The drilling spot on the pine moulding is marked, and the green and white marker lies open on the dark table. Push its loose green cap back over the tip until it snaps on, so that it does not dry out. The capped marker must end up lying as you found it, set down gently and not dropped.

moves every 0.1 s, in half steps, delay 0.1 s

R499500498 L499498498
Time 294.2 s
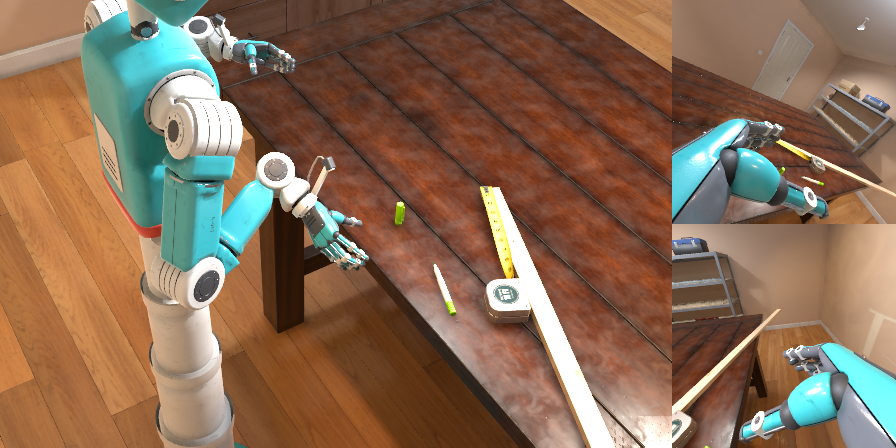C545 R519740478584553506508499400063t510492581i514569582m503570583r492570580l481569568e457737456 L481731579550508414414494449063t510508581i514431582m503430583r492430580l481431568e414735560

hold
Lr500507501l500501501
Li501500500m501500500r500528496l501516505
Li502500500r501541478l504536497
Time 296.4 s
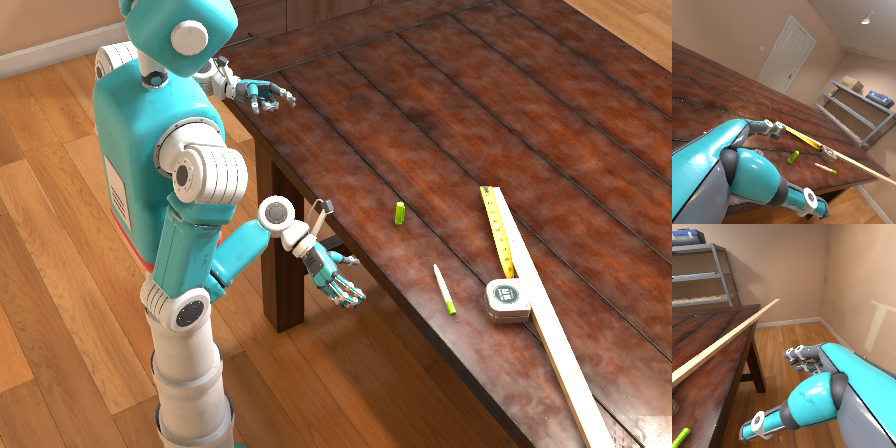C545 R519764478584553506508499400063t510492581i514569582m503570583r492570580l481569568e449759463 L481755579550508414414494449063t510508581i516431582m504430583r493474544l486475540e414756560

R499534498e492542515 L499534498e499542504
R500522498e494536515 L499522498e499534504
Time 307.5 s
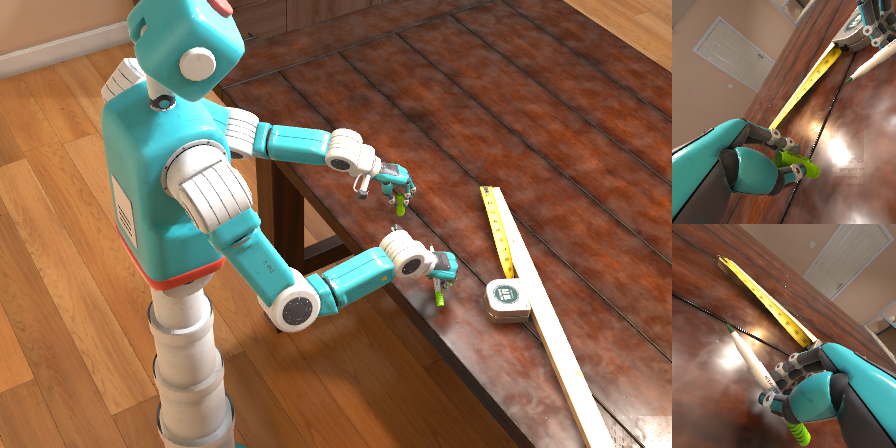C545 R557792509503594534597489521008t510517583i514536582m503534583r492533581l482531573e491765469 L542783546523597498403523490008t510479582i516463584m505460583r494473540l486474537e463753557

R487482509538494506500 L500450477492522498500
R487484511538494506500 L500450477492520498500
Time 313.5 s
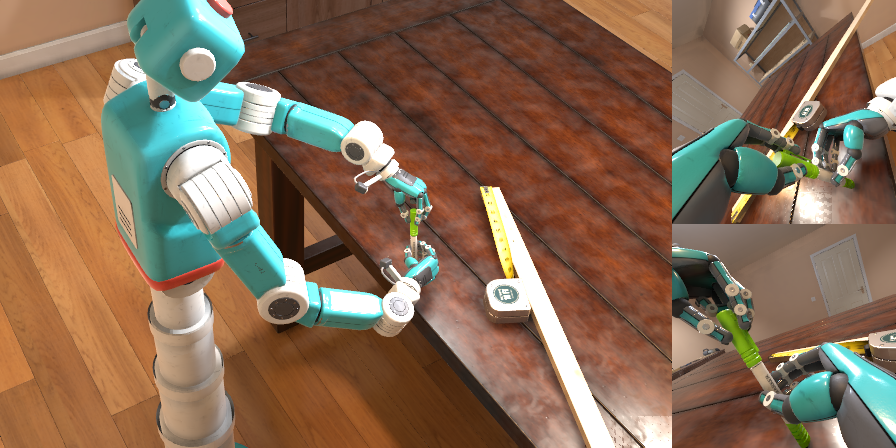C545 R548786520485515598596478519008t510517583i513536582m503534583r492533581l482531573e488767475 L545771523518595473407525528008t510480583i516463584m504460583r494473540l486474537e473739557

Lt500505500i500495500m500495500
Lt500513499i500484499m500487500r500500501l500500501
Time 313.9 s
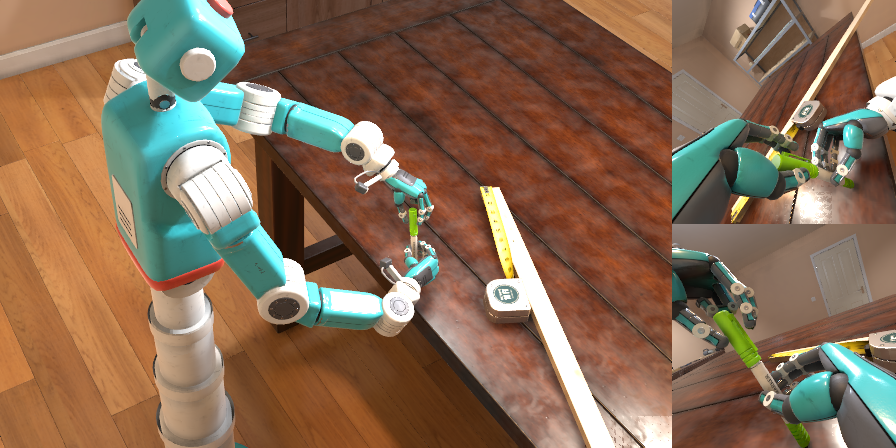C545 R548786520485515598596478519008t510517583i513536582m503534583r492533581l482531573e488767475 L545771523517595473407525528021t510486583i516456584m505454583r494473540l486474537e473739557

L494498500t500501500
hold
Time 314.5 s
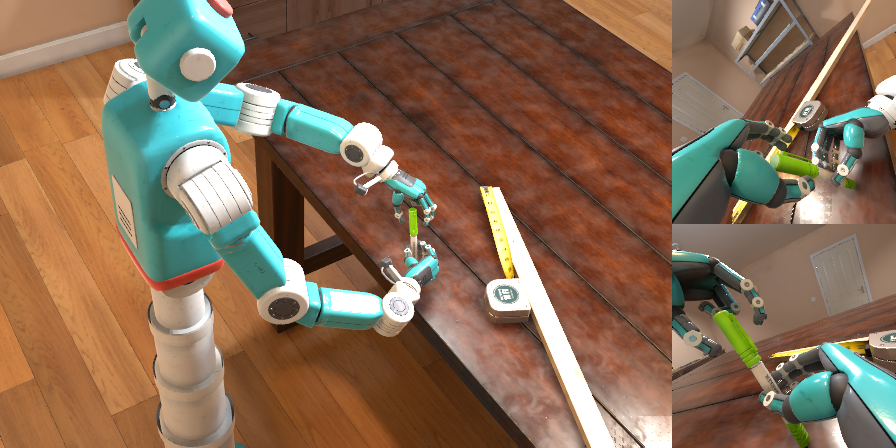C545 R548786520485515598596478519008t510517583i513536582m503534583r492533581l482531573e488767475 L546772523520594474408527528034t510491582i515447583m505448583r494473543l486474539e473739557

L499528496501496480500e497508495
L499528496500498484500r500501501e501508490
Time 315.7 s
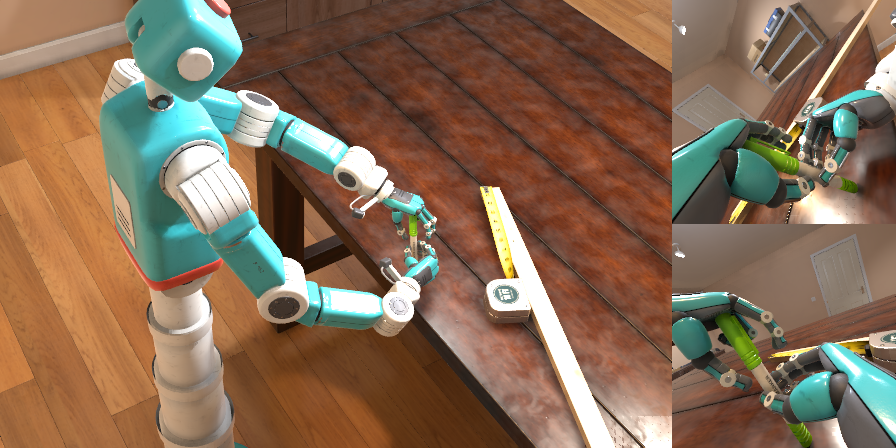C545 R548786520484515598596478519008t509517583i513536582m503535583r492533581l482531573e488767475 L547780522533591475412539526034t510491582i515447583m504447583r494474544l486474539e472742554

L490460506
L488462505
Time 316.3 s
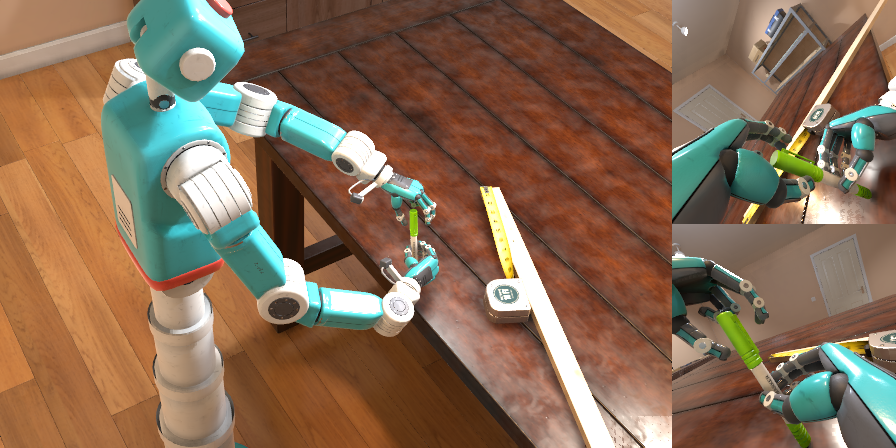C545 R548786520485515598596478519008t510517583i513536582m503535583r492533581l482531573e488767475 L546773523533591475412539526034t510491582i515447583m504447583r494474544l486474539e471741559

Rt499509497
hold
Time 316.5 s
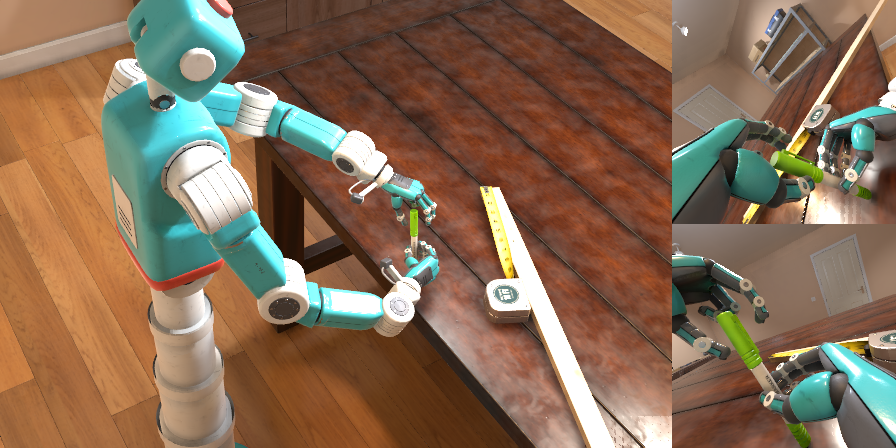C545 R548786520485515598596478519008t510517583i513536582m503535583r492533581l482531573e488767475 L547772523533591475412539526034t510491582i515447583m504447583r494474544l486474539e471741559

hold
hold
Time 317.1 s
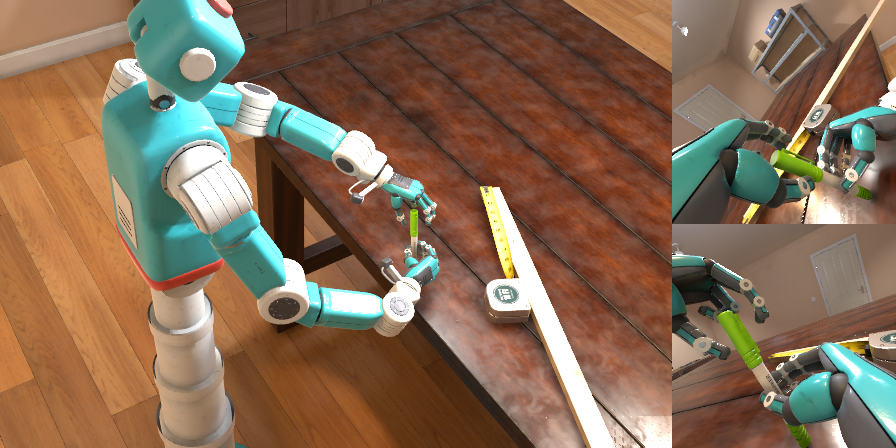C545 R548786520485515598596478519008t510517582i513537582m503535583r492533581l482531573e488767475 L546772523533591475412539526034t510491582i515447583m504447583r494474544l486474539e471741559

R496494501 L485462509499500498500
R496494501498500500500 L478458515497500495500
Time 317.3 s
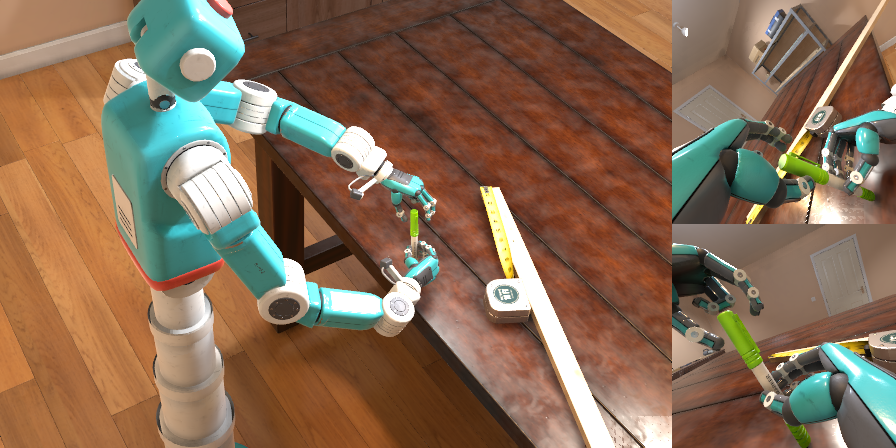C545 R548786520485515598596478519008t510517582i513537582m503535583r492533581l482531573e488767475 L546769523533591475412539526034t510491582i515447583m504447583r494474544l486474539e471740560

R499494498492500498500 L463468524496500491500
R501494494484500496500 L449484530492498483500
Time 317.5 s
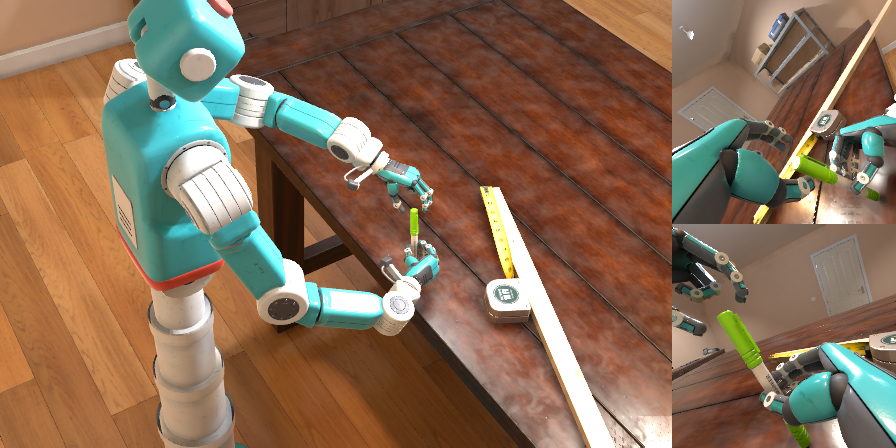C545 R548786520484516597596478519008t510517582i513537582m503535583r492533581l482531573e488767475 L544765525535590474413542525034t510491582i515447583m504447583r494474544l486474539e469739563

R504494493475500494500 L437498536491498479500
R506494491467502492500 L432504538489498477500
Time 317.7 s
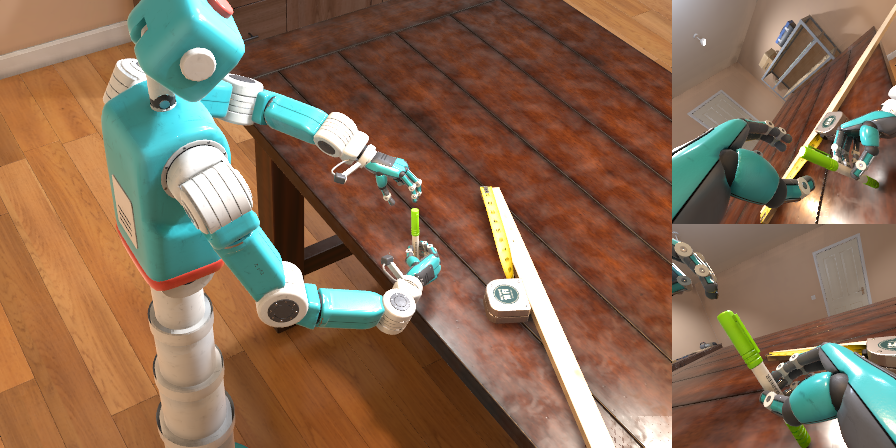C545 R549786519485523596595478520008t510517582i513537582m503535583r492533581l482531573e487767474 L539764528541586471415548523034t510491582i515447583m504447583r494474544l486474539e464742568

R509496490463502493500 L432506538489498477500
R509498490463502493500 L432506538489498477500
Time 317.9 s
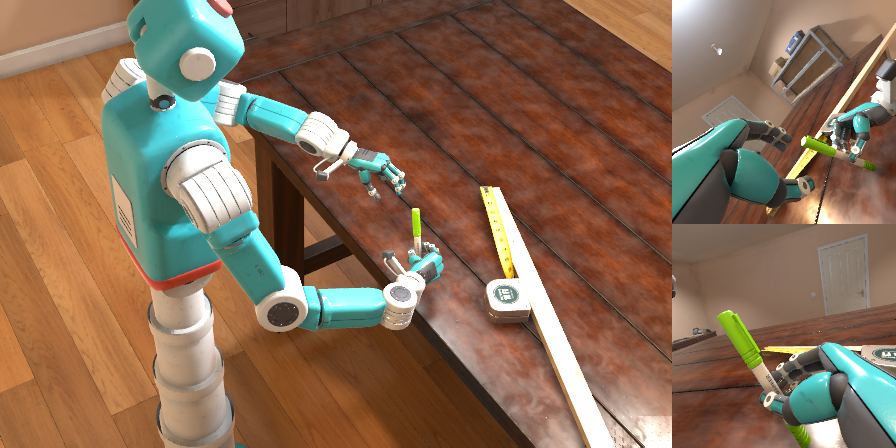C545 R550786518486536592595478523008t510517582i513537582m503535583r492533581l482531573e487767471 L532764533549582469420556521034t510491582i515447583m504447583r494474544l486474539e456747573

R509498490463502493500 L435506537489498477500
R509496490463502491500 L437508536489498479500
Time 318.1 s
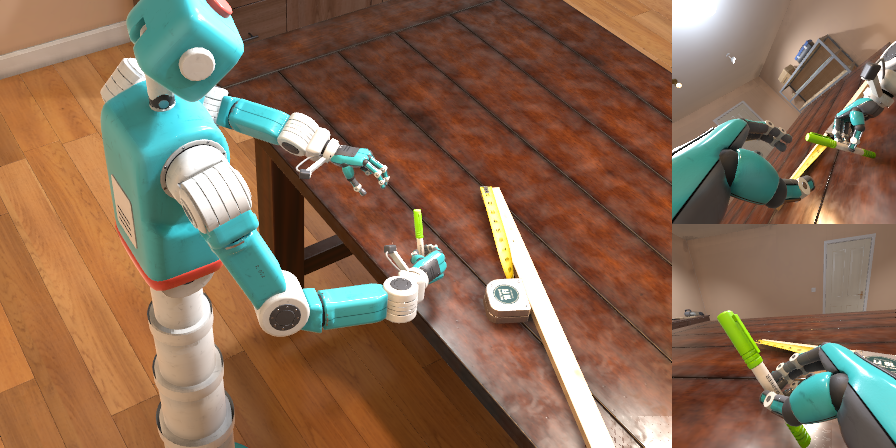C545 R551786517488548587594479525008t510517582i513537582m503535583r492533581l482531573e488767468 L525765537555576466424563518034t510491582i515447583m504447583r494474544l486474539e447751576

R509496490463502491500 L449506528492498483500
R510498492463502493500 L466504520495498488500
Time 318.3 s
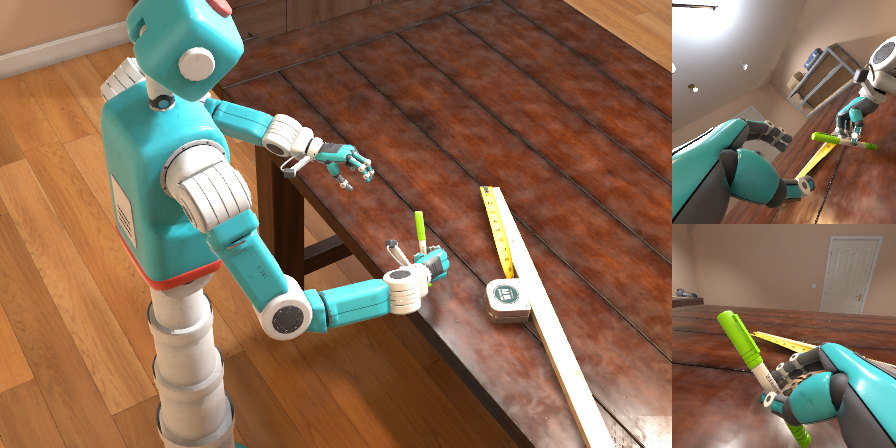C545 R552786516490560579594479527008t510517582i513537582m503535583r492533581l482531573e489766466 L520766540561570464429569515034t510491582i515447583m504447583r494474544l486474539e439753577

R510502492463502493500 L483502508
R511504490463502493500 L493500502499500498500
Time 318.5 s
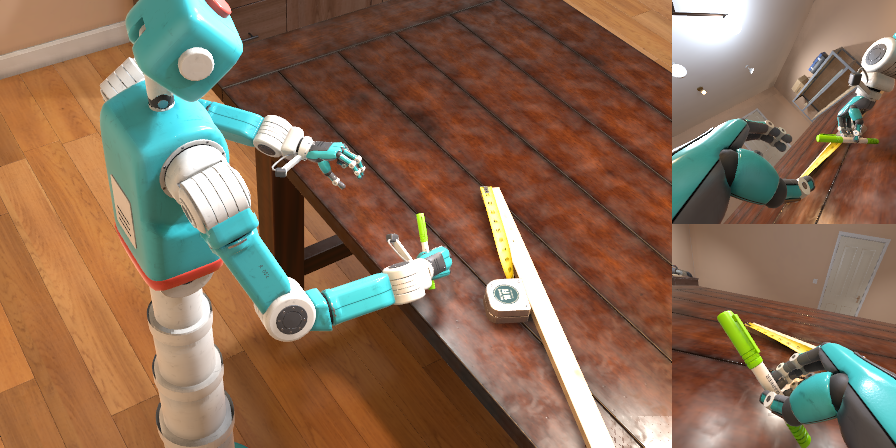C545 R554787515492570571594481529008t510517582i513537582m503535583r492533581l482531573e490765464 L517766542564568463432572513034t510491582i515447583m504447583r494474544l486474539e434754578

R509508490463502493500
R509512490463502493500
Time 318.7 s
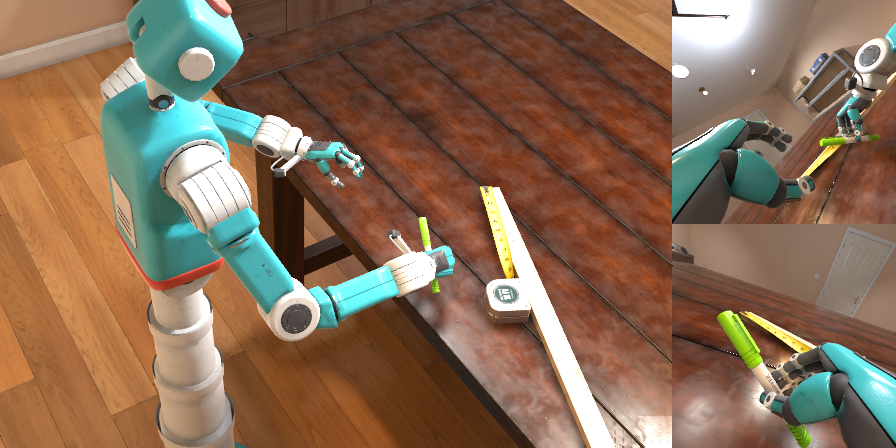C545 R555788513495579560593482531008t510517582i513537582m503535583r492533581l482531573e491764464 L517766542564567463432572513034t510491582i515447583m504447583r494474544l486474539e433754578

R507514489463500493500
R506514491463500493500
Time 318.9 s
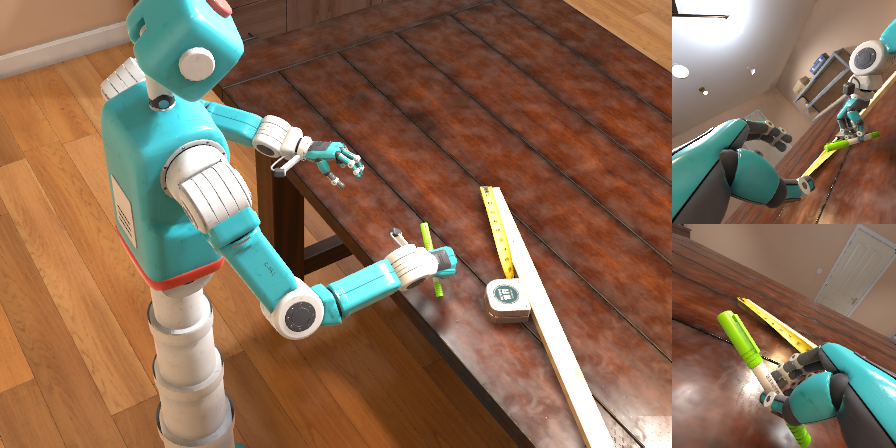C545 R556790512497587549593484533008t510517582i513537582m503535583r492533581l482531573e493763464 L517766542564567463432572513034t510491582i515447583m504447583r494474544l486474539e433754578

R508514492463502491500
R508516492463502491500
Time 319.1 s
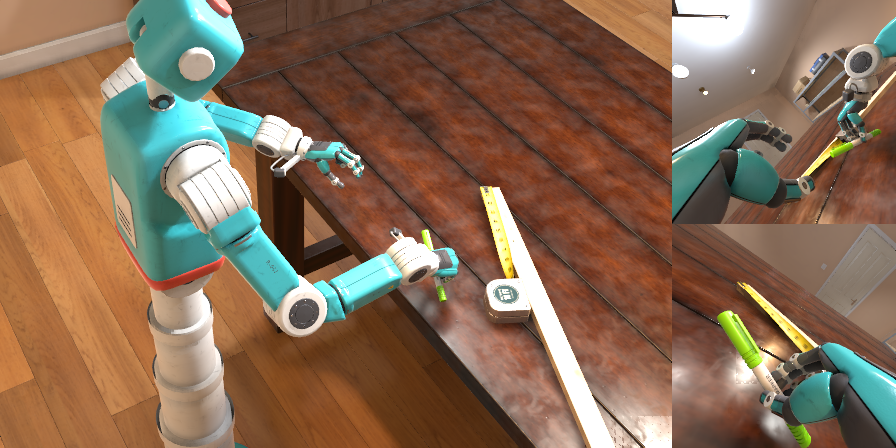C545 R558791511500593537593486535008t510517582i513537582m503535583r492533581l482531573e494763464 L517766542564567463432572513034t510491582i515447583m504447583r494474544l486474539e433754578

R508516492463502493500
R508516492465502493500
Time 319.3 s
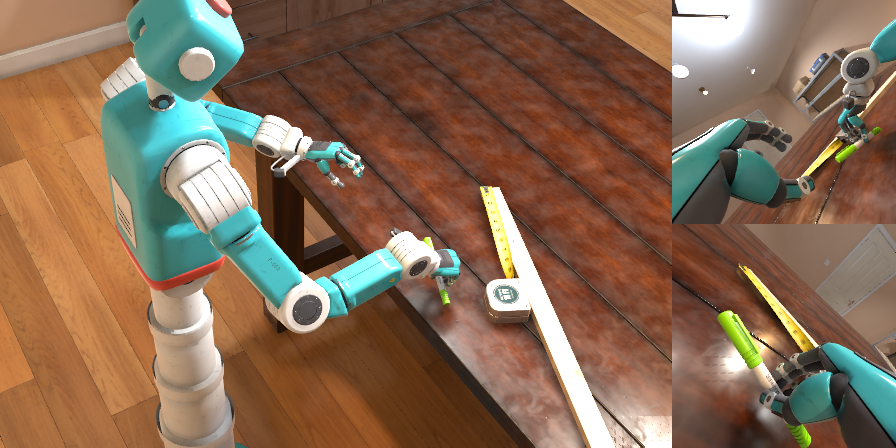C545 R559793510503597524593488536008t510518582i513537582m503535583r492533581l482531573e495762466 L517766542564567463432572513034t510491582i515447583m504447583r494474544l486474539e433754578

R506516493471502493500
R503516495479500495500
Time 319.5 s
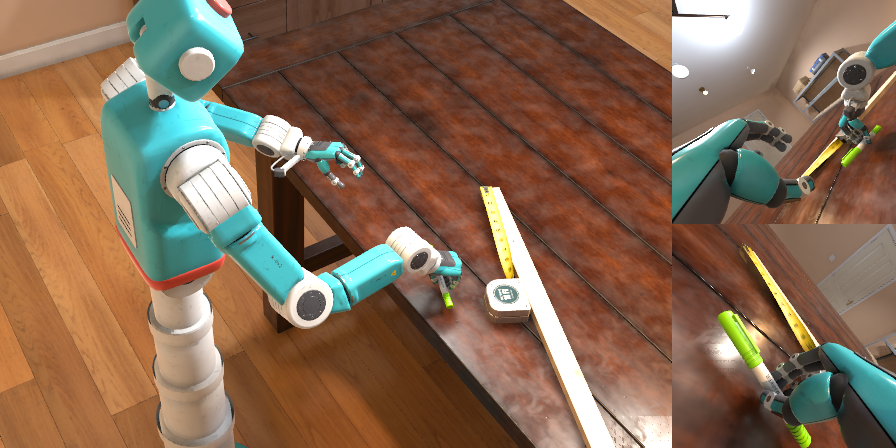C545 R560795509506599512593490536008t510518582i513537582m503535583r492533581l482531573e496762468 L517766542564567463432572513034t510491582i515447583m504447583r494474544l486474539e433754578

R500516498488500497500
R500514500
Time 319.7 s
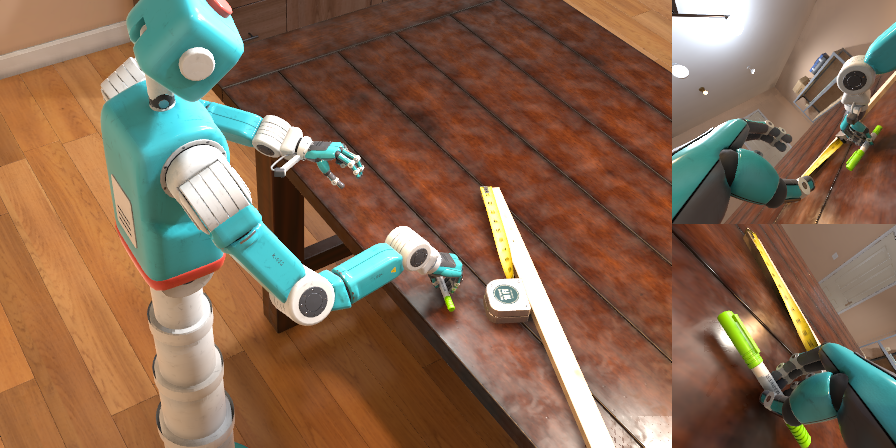C545 R561797508507600505592491537008t510518582i513537582m503535583r492533581l482531573e496762469 L517766542564567463432572513034t510491582i515447583m504447583r494474544l486474539e433754578

R500510500
R498504500500500500500t500507499m500497499
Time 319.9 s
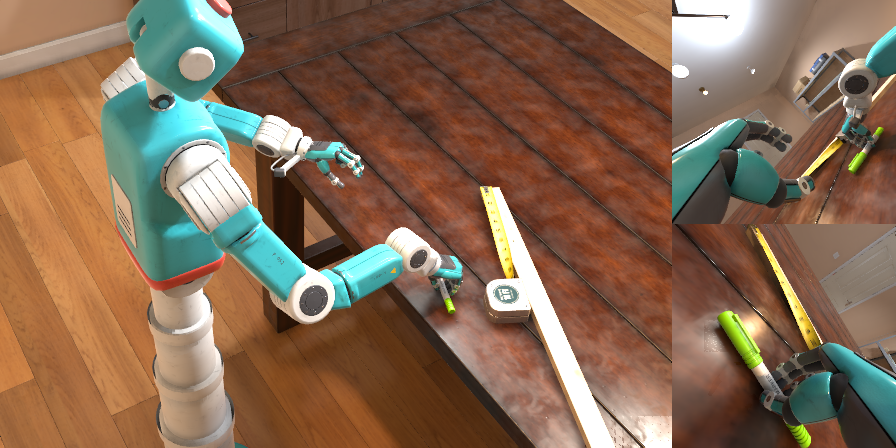C545 R561799508508600504592491537008t510518582i513537582m503535583r492533581l482531573e496762470 L517766542564567463432572513034t510491582i515447583m504447583r494474544l486474539e433754578

Rt500502500i500499500m500499500r500499500
Rt500499500i500501500m500501500r500501500l500501500
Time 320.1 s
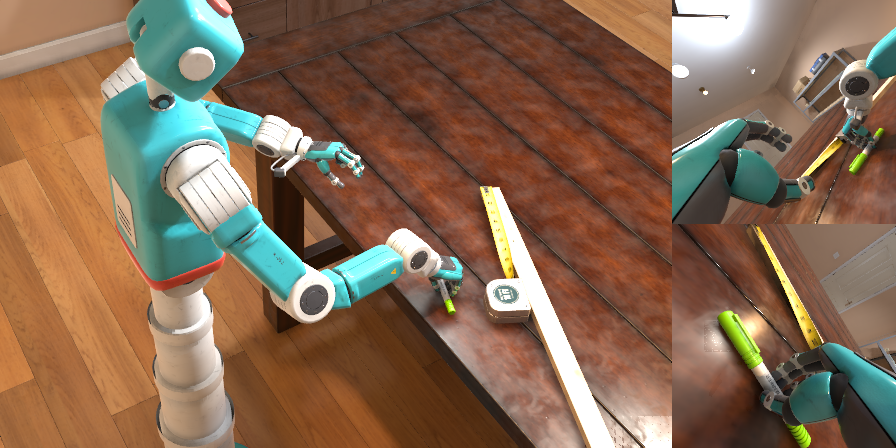C545 R561799508508600504593491537009t510517582i513537582m503535583r492533581l482531573e497762470 L517766542564567463432572513034t510491582i515447583m504447583r494474544l486474539e433754578

Rt500497500i500503500m500503500r500504500l499505501
R498498500t500495500i500505500m500505500r500506500l500505500
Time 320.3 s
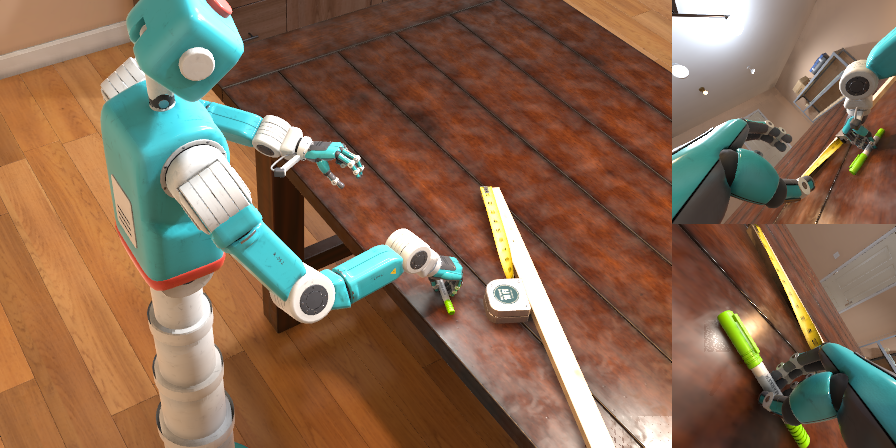C545 R561799508508600504593491537011t510516582i513537583m503535584r492533581l482532573e496762470 L517766542564567463432572513034t510491582i515447583m504447583r494474544l486474539e433754578

Rt500493499i500510500m500511499r500516500l499517500
Rt500498499i500509500m500511499r500513500l500513500
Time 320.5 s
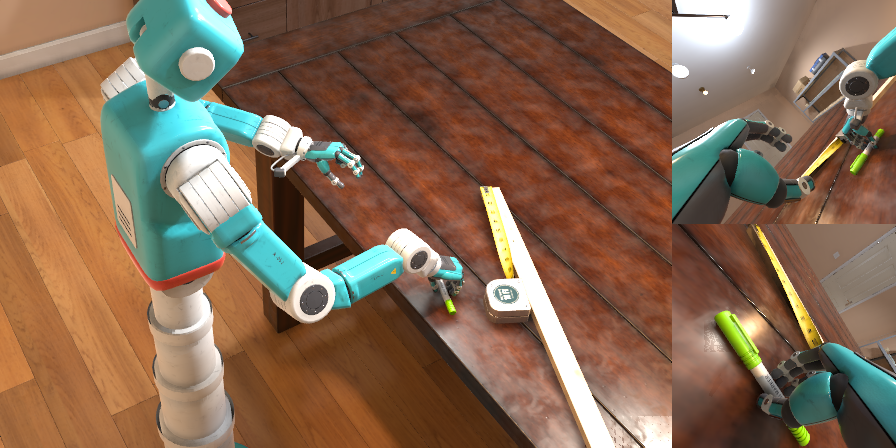C545 R561799508508600504593491537017t510513582i513541583m503539583r492538581l482536573e497762470 L517766542564567463432572513034t510491582i515447583m504447583r494474544l486474539e433754578

Rt500501500
Rl501505499
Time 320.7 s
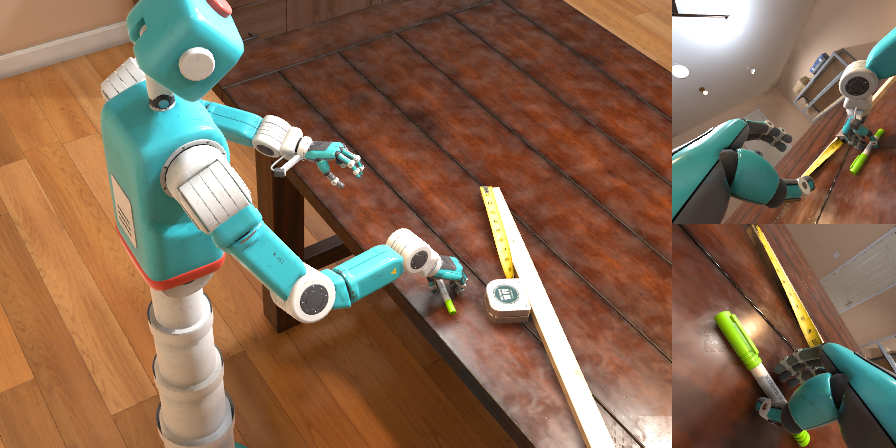C545 R561799508508600504593491537026t510511582i513547583m503547583r492548581l481547573e497762470 L517766542564567463432572513034t510491582i515447583m504447583r494474544l486474539e433754578

hold
hold
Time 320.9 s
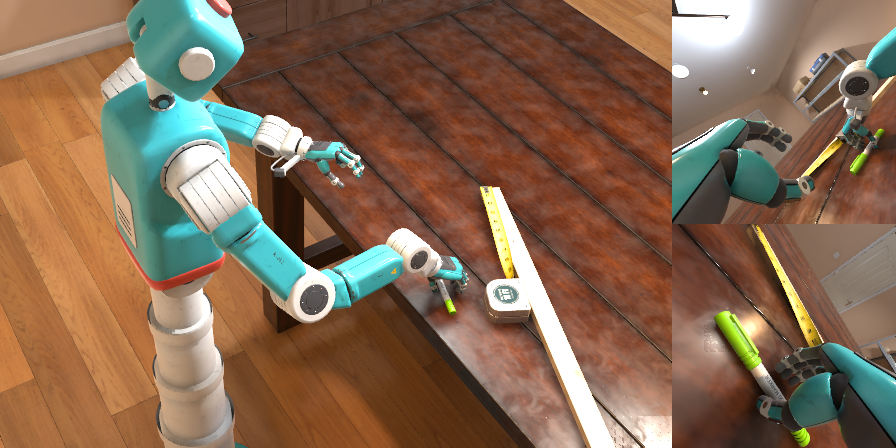C545 R561799508508600504593491537026t510512582i513548583m503548583r492549581l482549573e497762470 L517766542564567463432572513034t510491582i515447583m504447583r494474544l486474539e433754578

Ri501500500
hold
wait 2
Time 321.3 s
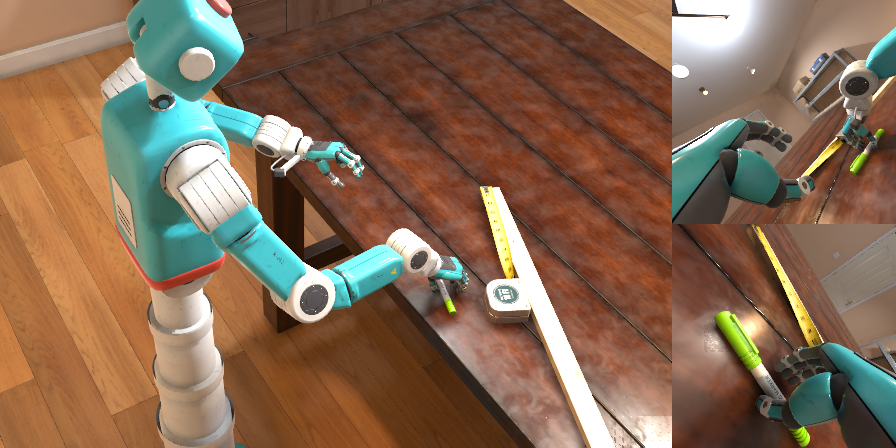C545 R561799508508600504593491537026t510513582i514548583m503549583r492549581l482551572e497762470 L517766542564567463432572513034t510491582i515447583m504447583r494474544l486474539e433754578

hold
R499498498 L500500498
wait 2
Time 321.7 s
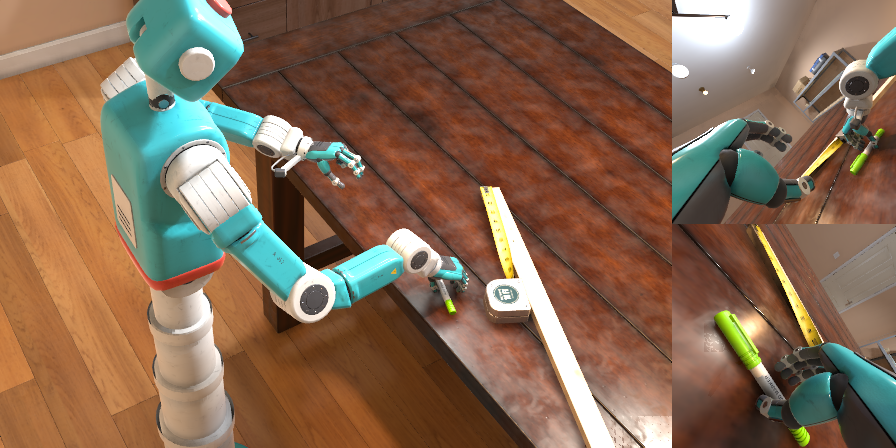C545 R561799508507600504593491537026t510513582i514548583m503549583r492549581l482551572e497762470 L517766542564567463432572513034t510491582i515447583m504447583r494474544l486474539e433754578

hold
R494490499
R493480496i500501500m500501500
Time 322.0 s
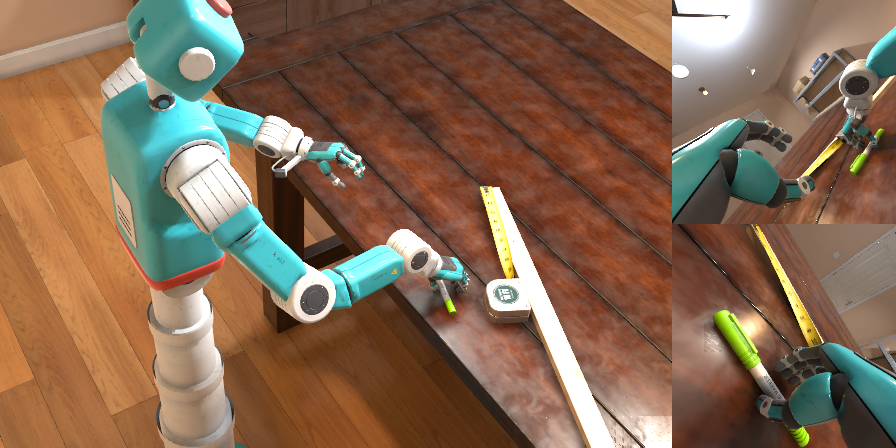C545 R561799508508600504593491537026t510513582i514548583m503549583r492549581l482551572e497762470 L517766542564567463432572513034t510491582i515447583m504447583r494474544l486474539e433754578

R488466491503500495500
R483458487507500487500t500498500i500502500m500502500r500502500l500502500
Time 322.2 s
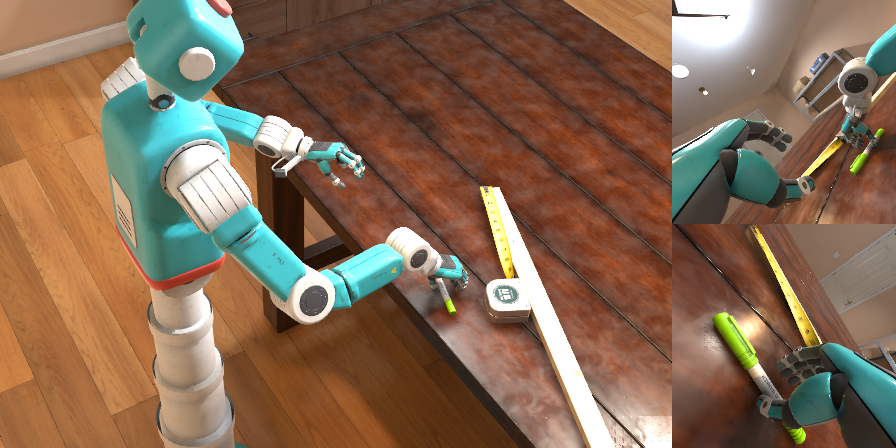C545 R561797508508600504593491537026t510513582i514549583m503549583r492549581l482551572e496762469 L517766542564567463432572513034t510491582i515447583m504447583r494474544l486474539e433754578

R476460481512500478500
R472464474515500473500t500498500i500502500m500502500r500503500l500502500
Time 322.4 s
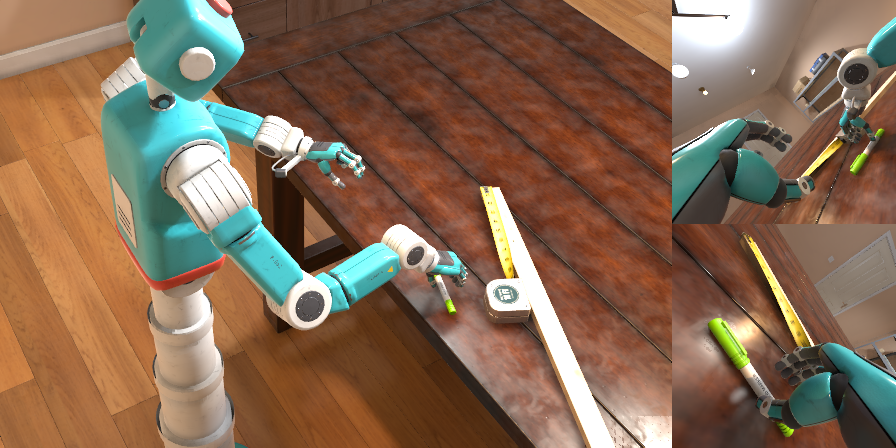C545 R559793507512599507592487537027t510512582i514550583m503550583r492550581l482551572e494763466 L517766542564567463432572513034t510491582i515447583m504447583r494474544l486474539e433754578

R468464471518500470500
R468464471518500470500t500498500i500502500m500502500r500502500l500502500
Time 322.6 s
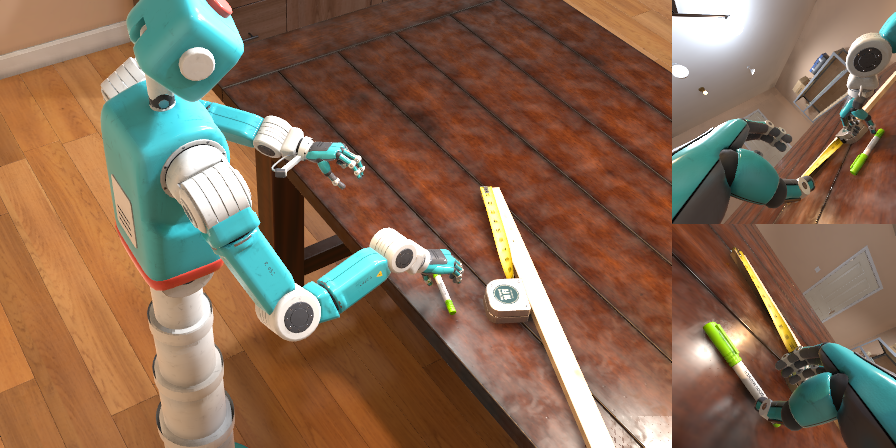C545 R557789504521597512590476536030t510511582i514551583m503551583r492551581l482553572e490764462 L517766542564567463432572513034t510491582i515447583m504447583r494474544l486474539e433754578

R468466471516500469500
R470468472516500469500t500497500i500503500m500502500r500502500l500503500
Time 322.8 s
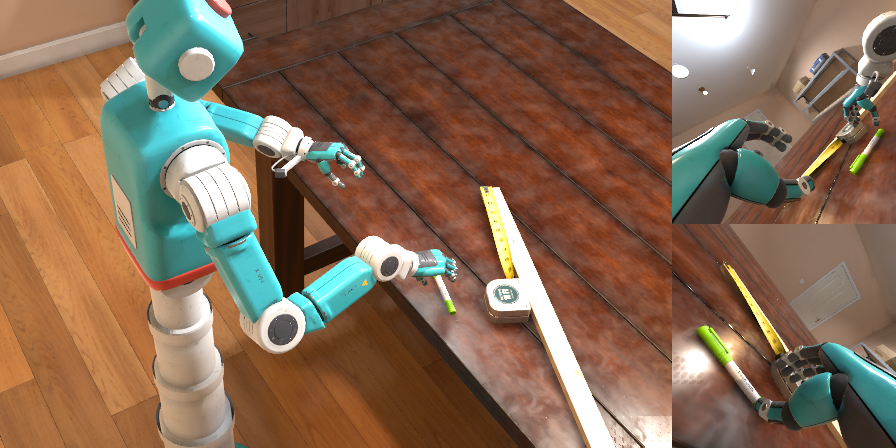C545 R554786501532593518587464534032t510510582i514552583m503552583r492553581l482553572e484765457 L517766542564567463432572513034t510491582i515447583m504447583r494474544l486474539e433754578

R470468474519500468500l500502500
R470466474519500468500t500497500i500502500m500502500r500502500l500502500
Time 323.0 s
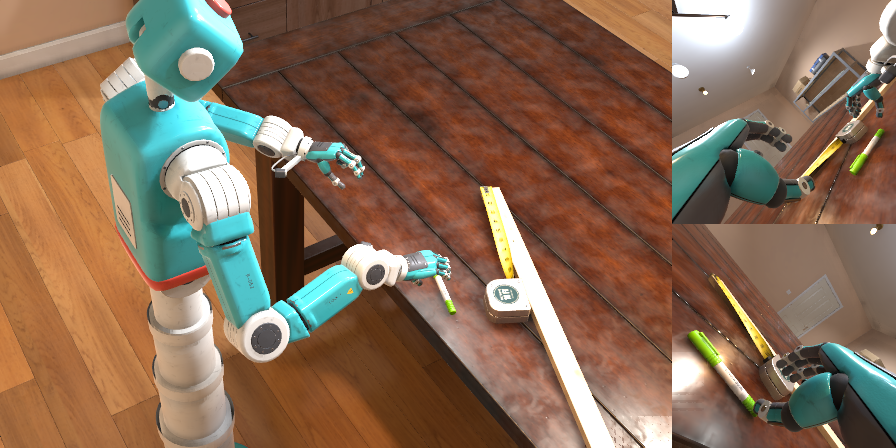C545 R551782499542588523582452531034t510509582i514553583m503553583r492553581l482555572e478766454 L517766542564567463432572513034t510491582i515447583m504447583r494474544l486474539e434754578

R470466472518502470500
R472470472516502471500i500501500m500502500r500502500l500501500
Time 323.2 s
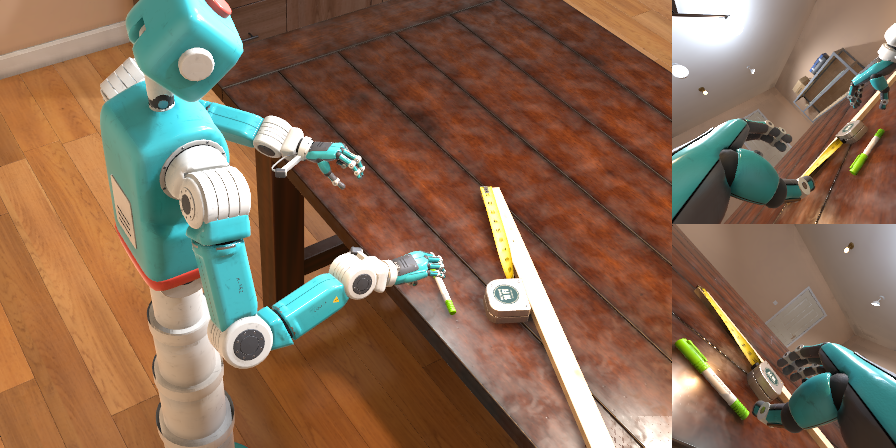C545 R549779496552580529576441528037t510507582i514554583m503554583r492555581l482556572e472766451 L517766542564567463432572513034t510491582i515447583m504447583r494474544l486474539e434754578

R476478480512500478500
R483484487508500485500
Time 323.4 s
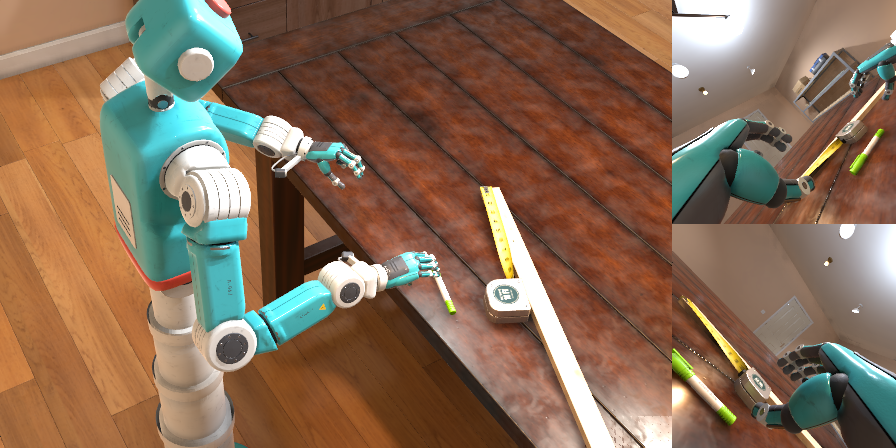C545 R546775493560573533569432524039t510506582i514555583m503555583r492556581l482557572e467766450 L517766542564567463432572513034t510491582i515447583m504447583r494474544l486474539e434754578

R491490494504500493500
hold
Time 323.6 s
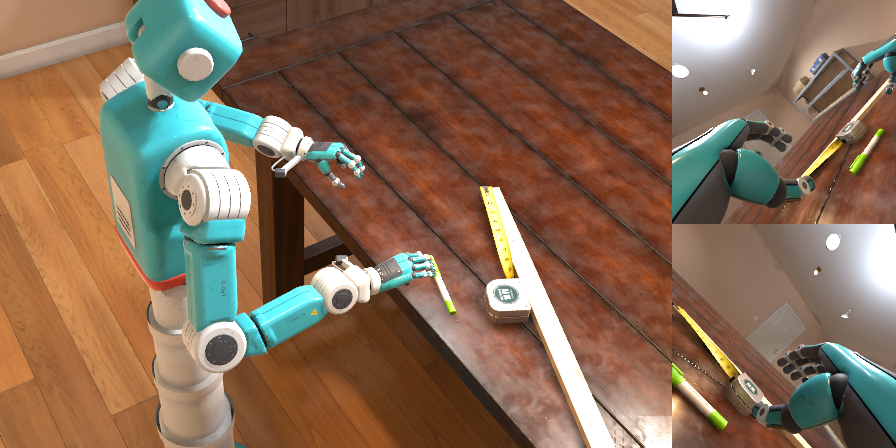C545 R544773492564568536565427522039t510506582i514555583m503556583r492556581l482557572e464766450 L517766542564567463432572513034t510491582i515447583m504447583r494474544l486474539e434754578

hold
hold
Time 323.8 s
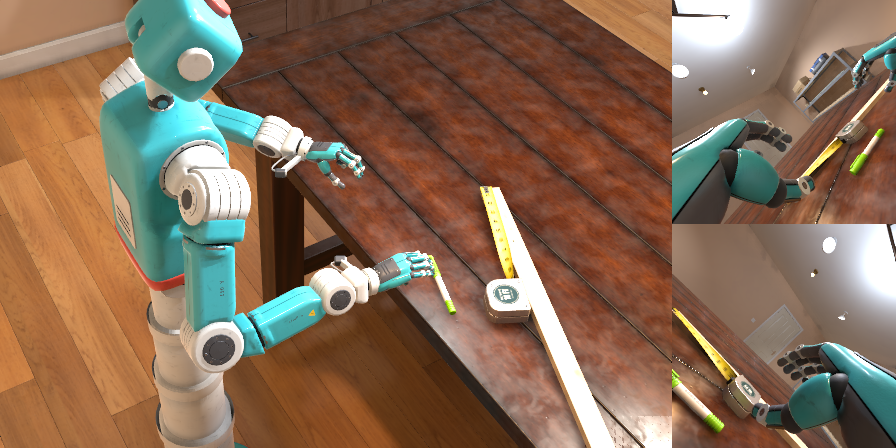C545 R544773492565567536565427521039t510506582i514555583m503556583r492556581l482557572e463766449 L517766542564567463432572513034t510491582i515447583m504447583r494474544l486474539e434754578

hold
R498500500
